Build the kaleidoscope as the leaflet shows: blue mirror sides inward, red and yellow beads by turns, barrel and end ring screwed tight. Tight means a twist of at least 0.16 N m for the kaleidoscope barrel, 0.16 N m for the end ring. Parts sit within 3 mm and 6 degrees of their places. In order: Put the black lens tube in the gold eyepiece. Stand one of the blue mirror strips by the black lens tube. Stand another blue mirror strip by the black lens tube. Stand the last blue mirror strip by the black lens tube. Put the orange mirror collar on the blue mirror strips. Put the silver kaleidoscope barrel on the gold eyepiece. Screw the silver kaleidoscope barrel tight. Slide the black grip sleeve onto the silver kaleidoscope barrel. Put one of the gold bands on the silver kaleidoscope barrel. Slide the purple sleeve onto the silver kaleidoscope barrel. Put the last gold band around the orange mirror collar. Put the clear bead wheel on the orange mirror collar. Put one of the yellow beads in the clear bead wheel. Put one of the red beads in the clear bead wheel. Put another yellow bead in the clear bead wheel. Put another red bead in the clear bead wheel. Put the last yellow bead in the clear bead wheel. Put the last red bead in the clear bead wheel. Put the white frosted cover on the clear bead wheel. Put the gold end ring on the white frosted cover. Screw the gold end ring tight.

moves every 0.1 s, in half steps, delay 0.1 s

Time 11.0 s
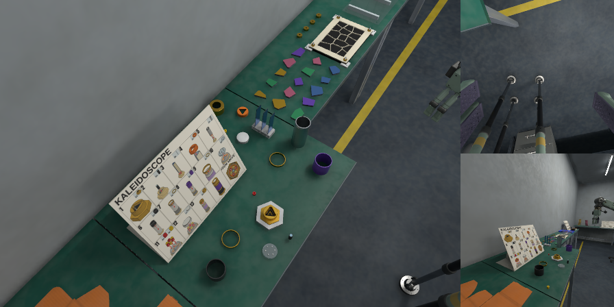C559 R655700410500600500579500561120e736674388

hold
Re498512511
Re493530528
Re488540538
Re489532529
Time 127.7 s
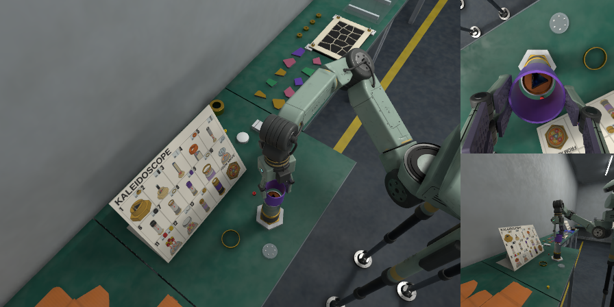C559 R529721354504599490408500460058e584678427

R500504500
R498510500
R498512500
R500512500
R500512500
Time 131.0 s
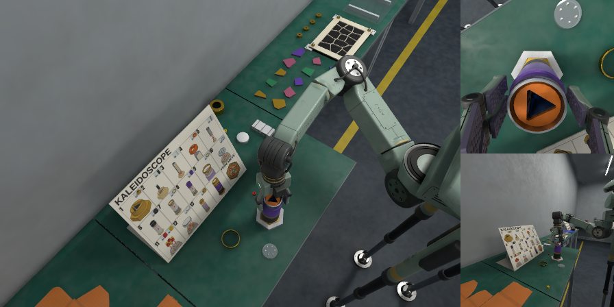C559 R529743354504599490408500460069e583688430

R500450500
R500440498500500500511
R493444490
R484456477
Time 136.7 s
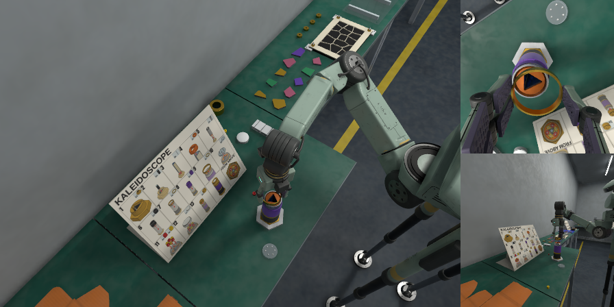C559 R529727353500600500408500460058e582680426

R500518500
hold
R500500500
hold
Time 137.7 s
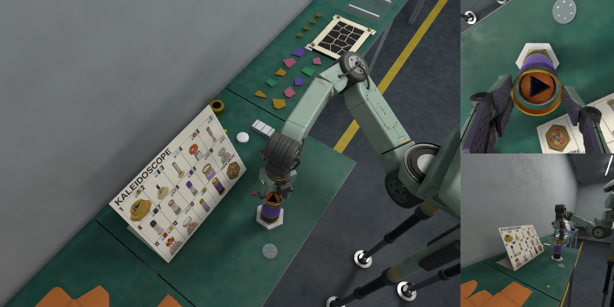C559 R529731353500600500408500460058e581681426

R500510500
R500510500
R500512500
R500512500
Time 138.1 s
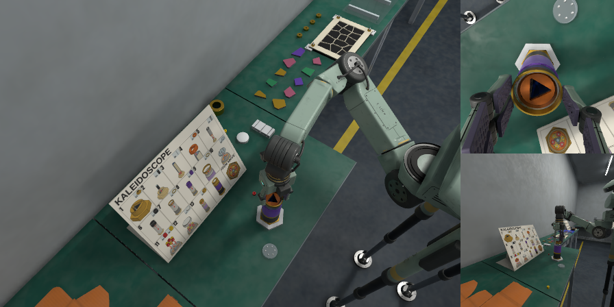C559 R529733353500600500408500460058e581682426

R500510500
R500510500
R500510500
R500510500
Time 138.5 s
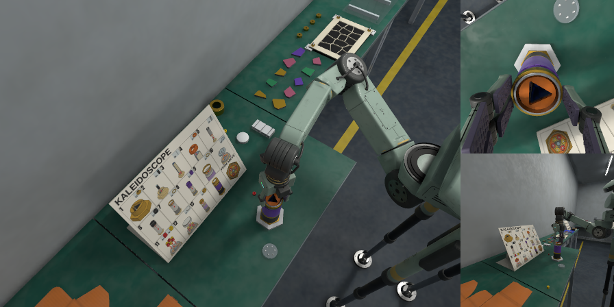C559 R529736353500600500408500460058e581683427

R500510500
hold
hold
hold
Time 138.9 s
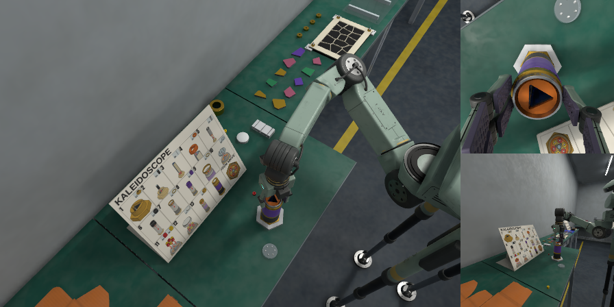C559 R529738353500600500408500460058e581683427

R500500500500500500511
hold
hold
hold
hold
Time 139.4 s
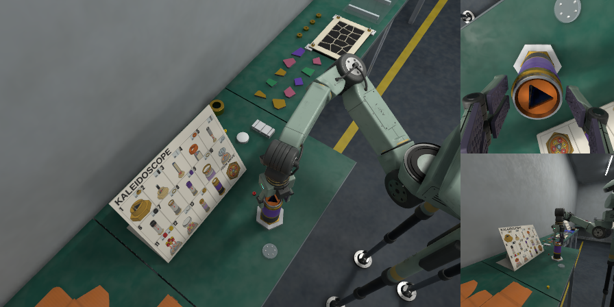C559 R529738353500600500408500460069e581683427

hold
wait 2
R500484500
R500468498500500500497
R504460494e500486494
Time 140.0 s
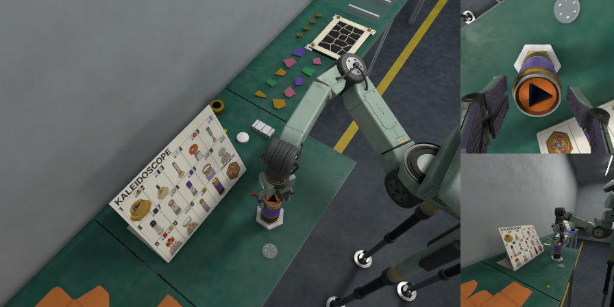C559 R529735353500600500408500460069e581683427

R511460485e497486492
R519474463e489482485
R528494440e476480476
R523526426500500500500e450510474
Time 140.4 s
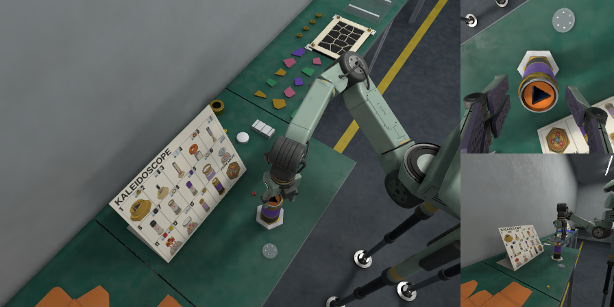C559 R532729348500600500408500460066e580679425

R509554427e432538471
R491580434e431542467
R480592439e437536462
R474590448e445534464
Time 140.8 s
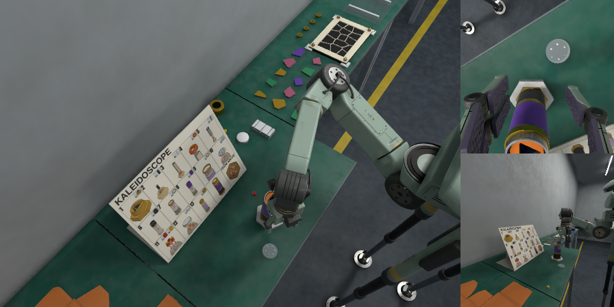C559 R533742333500600500408500460066e568684418

R473582454e451534465
R475564466
R482540479
R491518493
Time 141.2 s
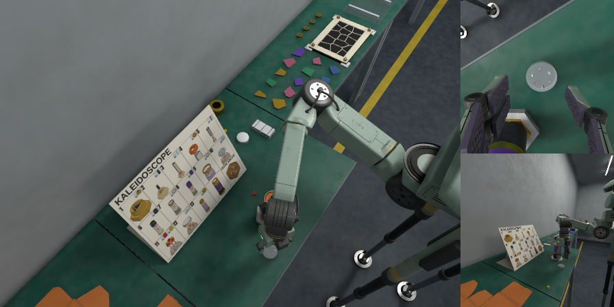C559 R528757324501600500408501460066e557691410

R496506498
hold
hold
R500508500
R500518500
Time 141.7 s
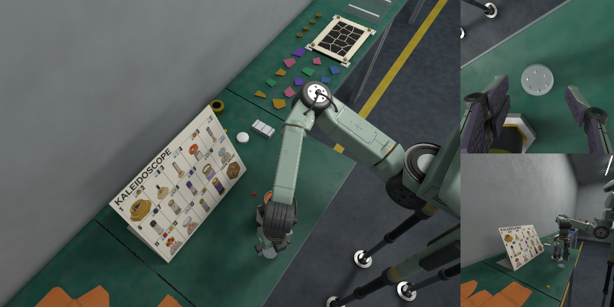C559 R527759323500600500408500460066e556692409

R498530500
R498536500
R500534500
R500524498
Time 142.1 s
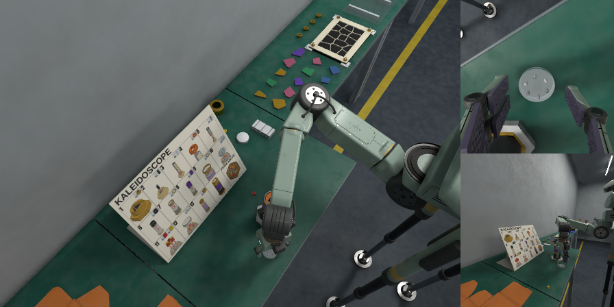C559 R527764323500600500408500460066e555694409

R500512500
R500504500
hold
R500500500500500500475
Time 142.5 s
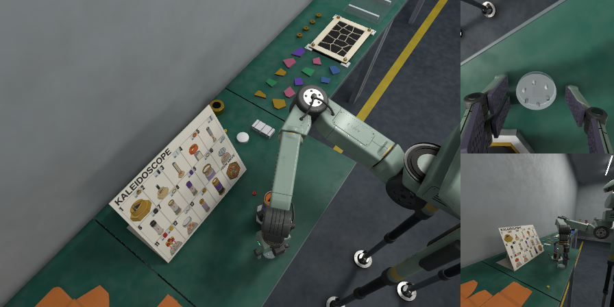C559 R527768323500600500408500460066e555696409

hold
hold
hold
hold
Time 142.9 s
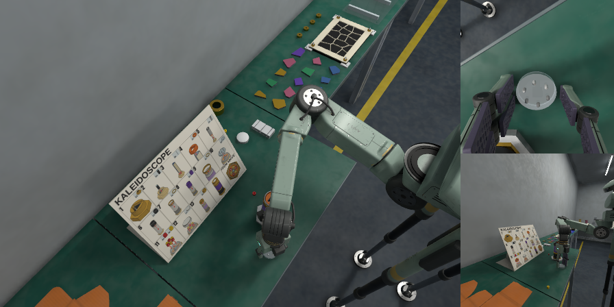C559 R527768323500600500408500460050e555696409

hold
hold
R500500500500500500495
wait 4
R500484500
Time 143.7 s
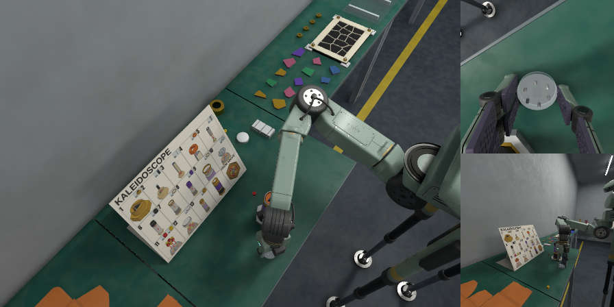C559 R527768323500600500408500460046e555696409

R500462500
R500432504500502500500
R499406508500504500500
R497390518500506500500e525456508
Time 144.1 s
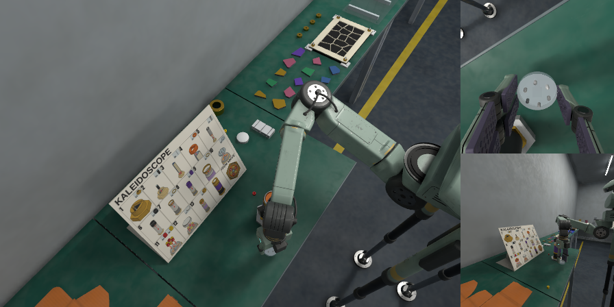C559 R527757324500600500408500461046e556692409

R498388528500510500500e531458514
R501392544500512498500e542458523
R504400562500514498500e552464530
R508420586500514498500e565478545
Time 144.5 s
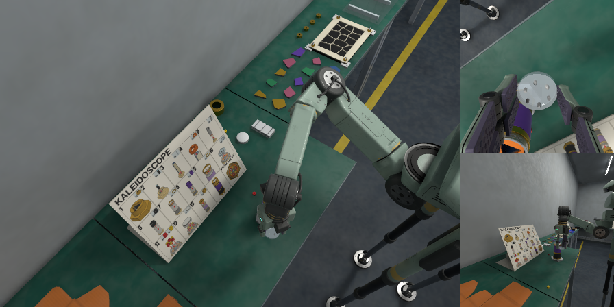C559 R527734331500600499405500468046e563682413

R511446599502512500500e570494553
R511476591502508500500
R509502572502506498500
R503520542
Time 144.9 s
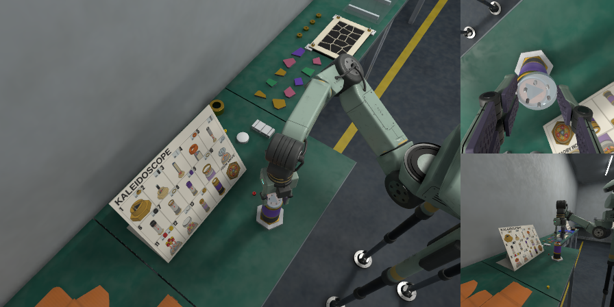C559 R529724350499600499403499475046e577680423

R501526514
R500520502
hold
hold
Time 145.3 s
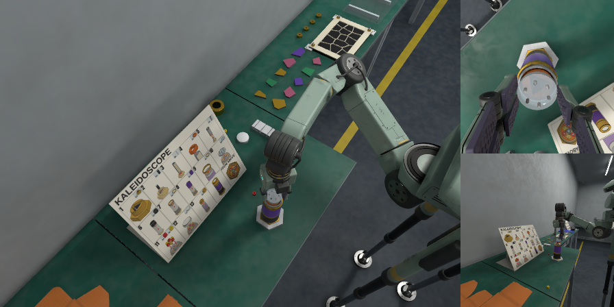C559 R529728353500600500403500476046e580683426

hold
R500502500
R500506500
R500510500
R500512502
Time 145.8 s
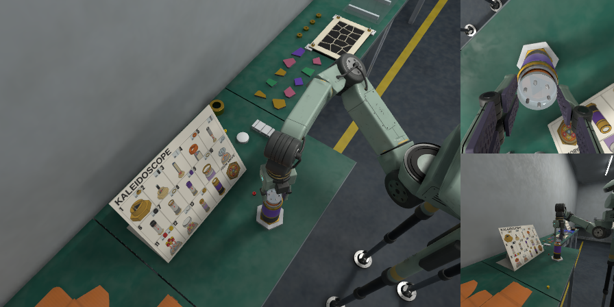C559 R529729353500600500403500476046e580683426

R500512502
R500512500
R500512500
R500510500
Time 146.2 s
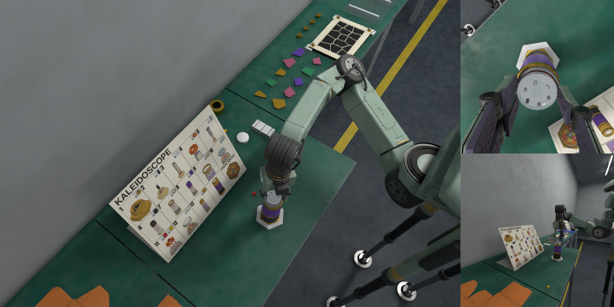C559 R529732353500600500403500476046e580684427

R500508500
hold
hold
R500502500500500500510
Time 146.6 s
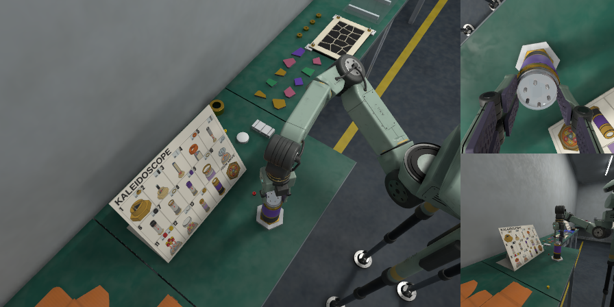C559 R529733353500600500403500476046e580684427

hold
hold
hold
hold
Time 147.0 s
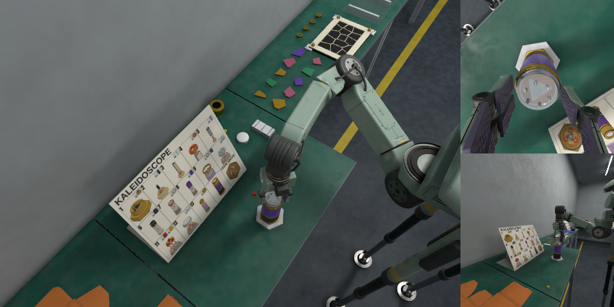C559 R529733353500600500403500476056e580685427

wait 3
R500484500
R498468502
R495464512500504500500
R490468531500508500500
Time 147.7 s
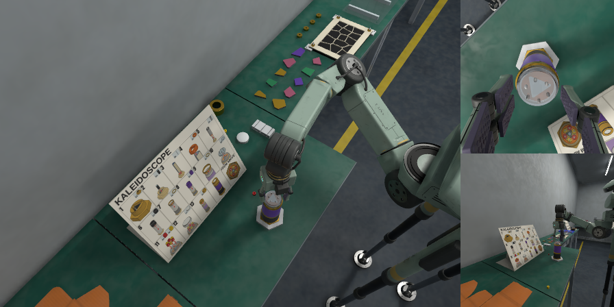C559 R529730353500600500403500476056e580683427

R480472562500518500500e527500514
R470476586500528500500e536504519
R463482605500538500500e537502519
R460486613500546500500
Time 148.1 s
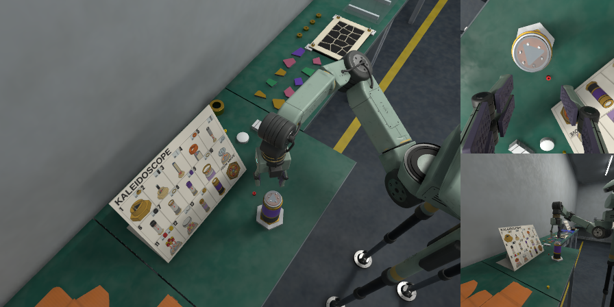C559 R525724365500600500401500489056e586682429

R456490615502552500500
R456492615502554500500
R454494614502554500500
R452498614502556502500
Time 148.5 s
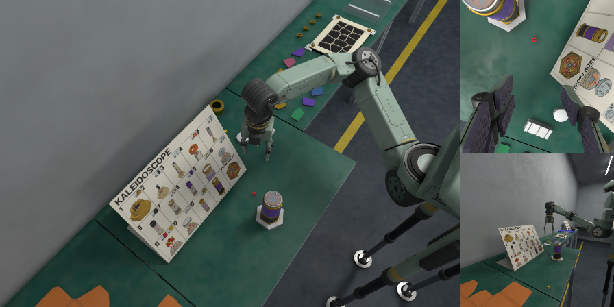C559 R515721389501600499403501525056e592681432

R452500612502556502500e490502497
R448502614502554502500
R448506610502548500500
R446506608502544500500
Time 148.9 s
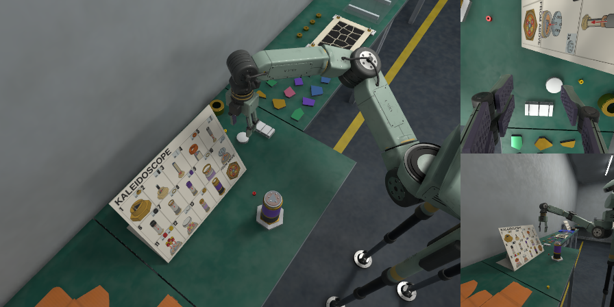C559 R505721413500600499421501561056e590682431

R447508602502536502500
R451512592502526502500
R463512567502514502500
R473508544
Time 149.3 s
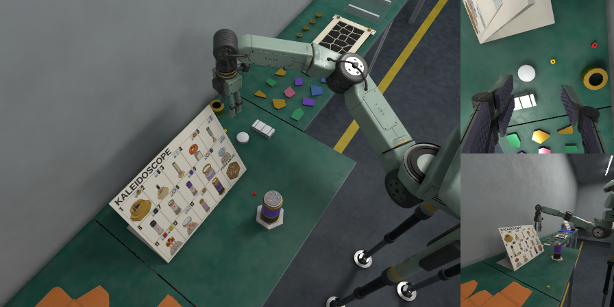C559 R493723437501600498441502580056e578684426

R485504521
hold
hold
hold
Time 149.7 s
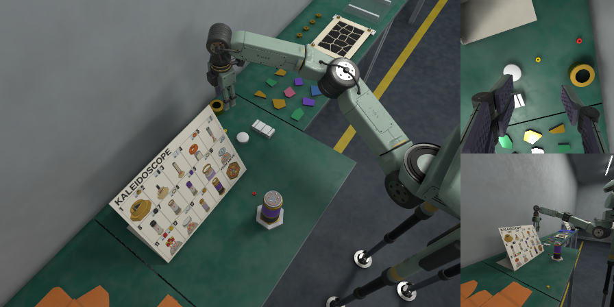C559 R490724441500600499441501581056e576685425

hold
hold
R498512500500496500472
R498528500500492500500
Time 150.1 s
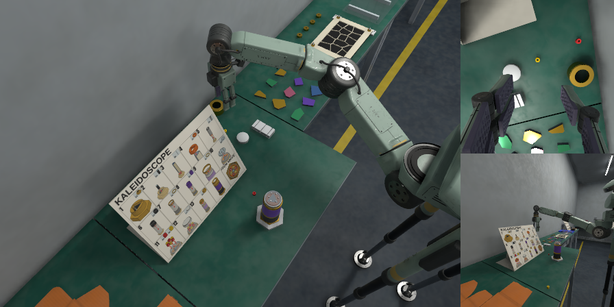C559 R490724441500600500440500580056e576685425

R498556500500480500500
R498578500500468500500
R496594500500456500500
R498602502500450500500
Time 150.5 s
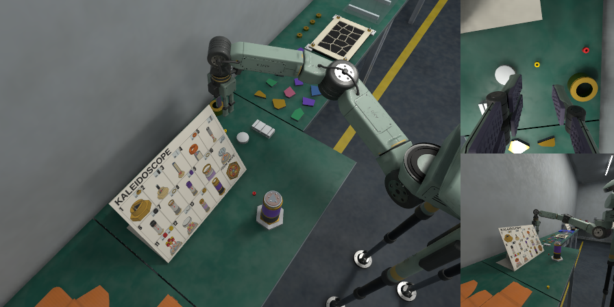C559 R490737441500600500427500569031e578690428

R498596500500454502500
R500586498500462502500
R502562498500478500500
R502538498500490500500
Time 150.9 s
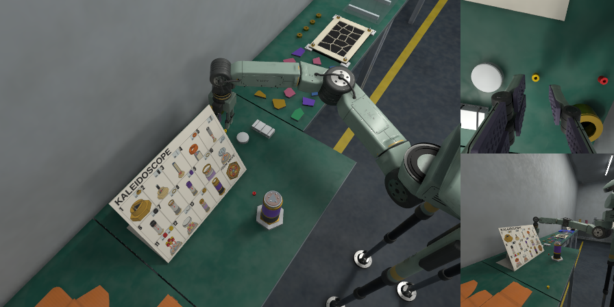C559 R490757441500600500410500543028e579700431

R500516498
R500504500
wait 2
R500506502
R500514502
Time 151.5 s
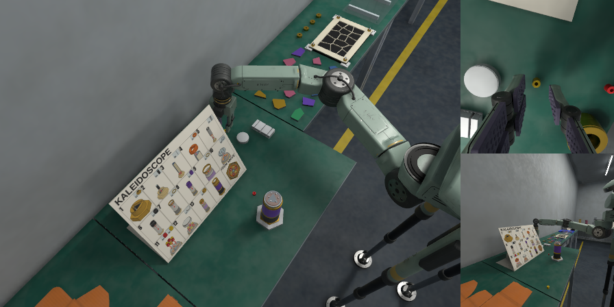C559 R490760440500600500409500541028e580703432

R502526502
R502532500
R500528500
R500518500
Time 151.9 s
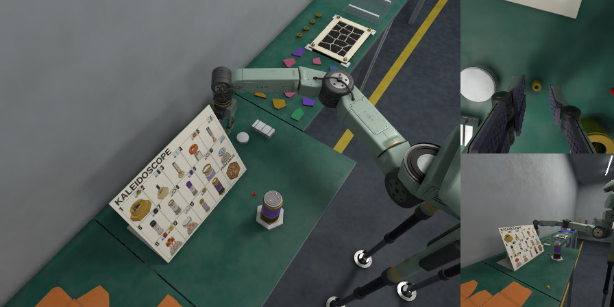C559 R490765441500600500409500541028e580705432

R500508500
hold
R500500500
R500500500500500500480
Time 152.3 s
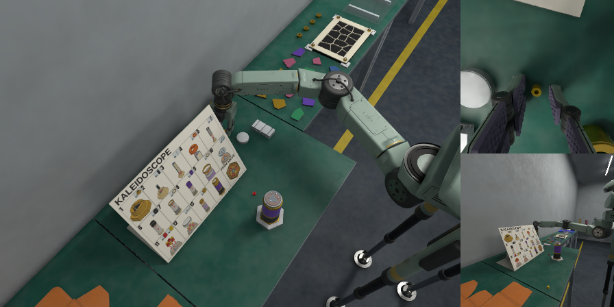C559 R490767441500600500409500541028e580706433

hold
hold
hold
hold
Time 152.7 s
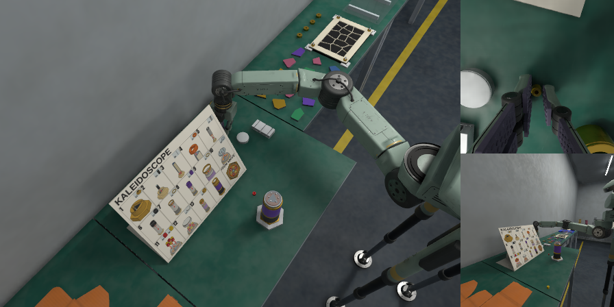C559 R490767441500600500409500541010e580706433

hold
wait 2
R504488498
R510472493
R527452480
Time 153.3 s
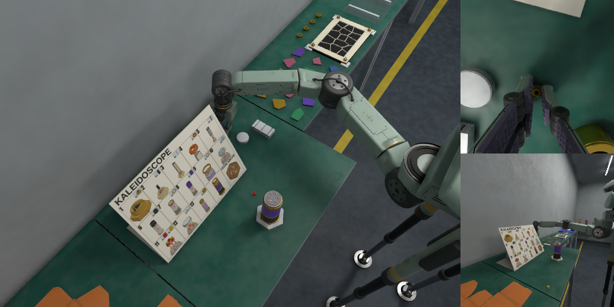C559 R490767441500600500409500541010e580706433

R545438463e547472519
R558432442
R561430423500496498500
R558434412500492498500
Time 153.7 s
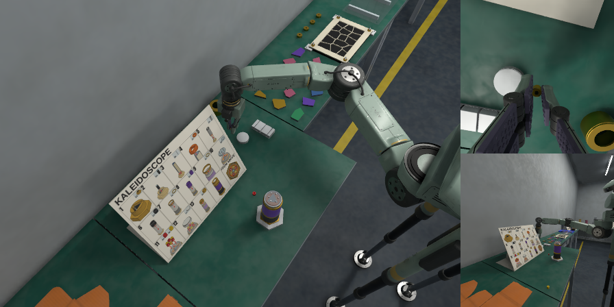C559 R499755433499600500409499541009e589700436

R553438404498492498500
R547442400498490498500
R542446395498490498500
R538450393498490498500
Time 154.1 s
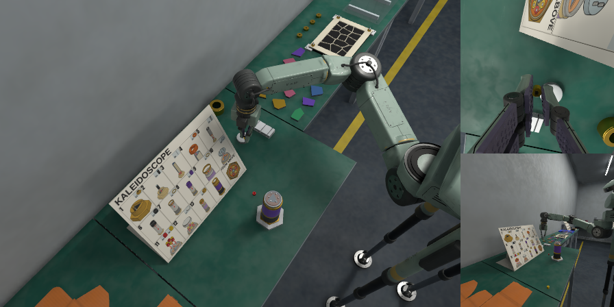C559 R510741414499600501406499535009e597691437

R534452389498488498500
R530456386498486498500e479474483
R528460386498488498500e473476482
R526462384498488498500e466472476
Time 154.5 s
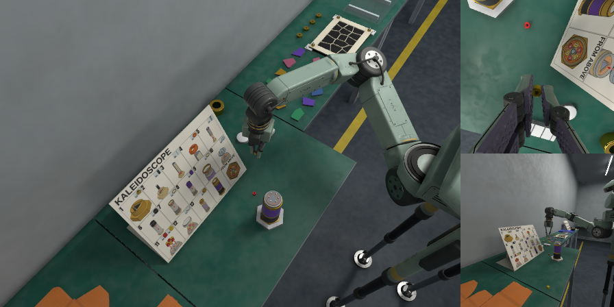C559 R518731391499600501404499527010e596684434

R524464384498488498500e458468469
R522468382498490498500e451468463
R518474386498492500500e451470461
R515486403498494500500
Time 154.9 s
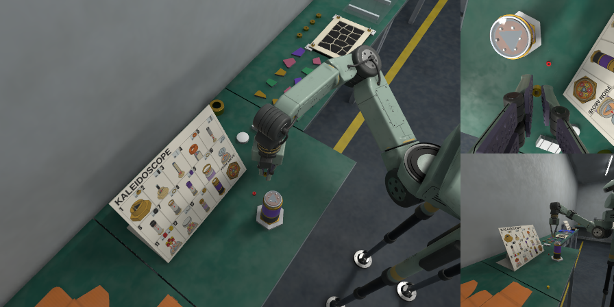C559 R524724366500600501402500519010e588677428

R511498427
R505514460498498500500
R501524486
R500518498
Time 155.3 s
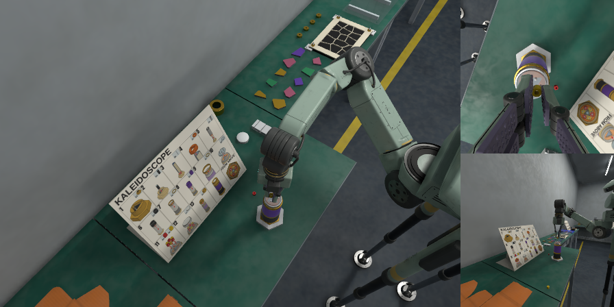C559 R527723351500600500401500516010e581673422

R500506500
hold
hold
R500502500
R500506500
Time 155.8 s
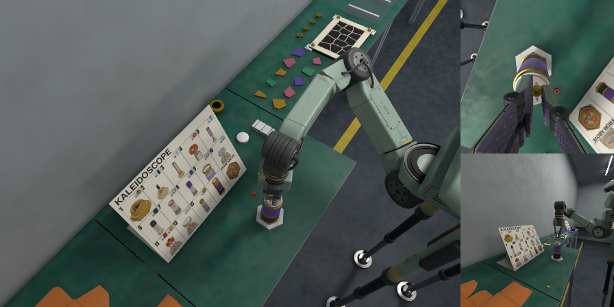C559 R527725350500600500401500516010e581674422

R500510502
R500512502
R500510500
R500510500
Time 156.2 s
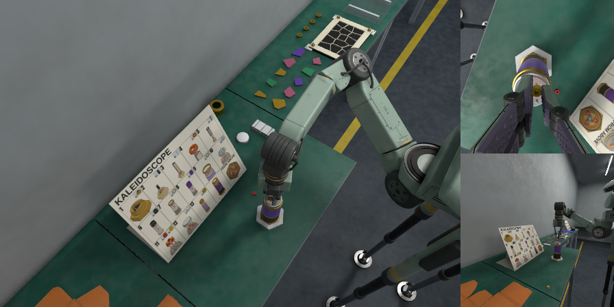C559 R527727351500600500401500516010e581674423

R500510500
R500510500
R502508500
hold
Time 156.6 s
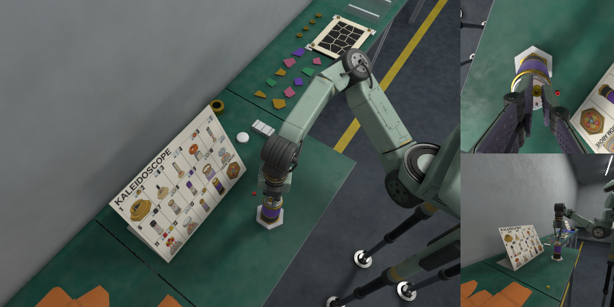C559 R527729351500600500401500516010e581675423

R500500500
hold
hold
R500500500500500500508
hold
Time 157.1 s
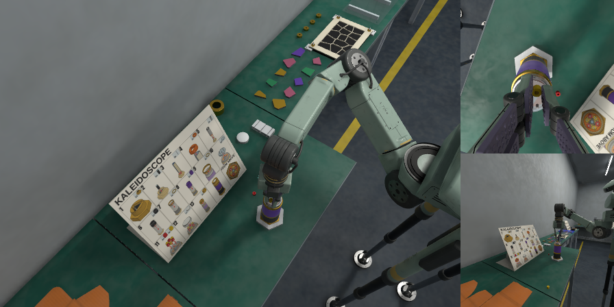C559 R527730351500600500401500516010e581675423

hold
hold
hold
hold
R498488502
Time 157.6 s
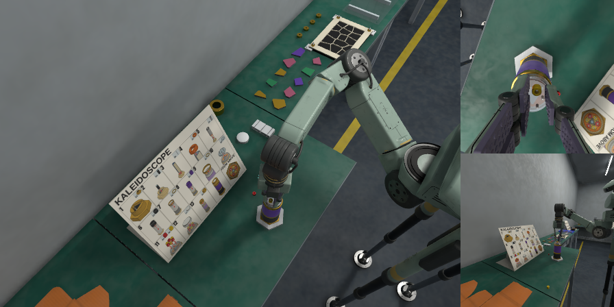C559 R527730351500600500401500516018e581675423

R494474506500500500510
R480466526
R463470547e500506504
R449484566500496498500e499518508
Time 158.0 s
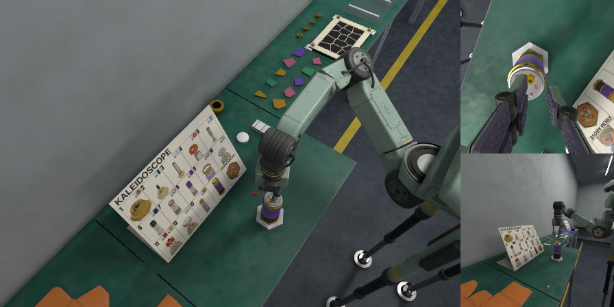C559 R524724354500600500401500516026e582674423

R447506570500492500500e499524512
R459540565502488500500e501534518
R476570554502484500500e504546524
R491598539502480502500e506556528
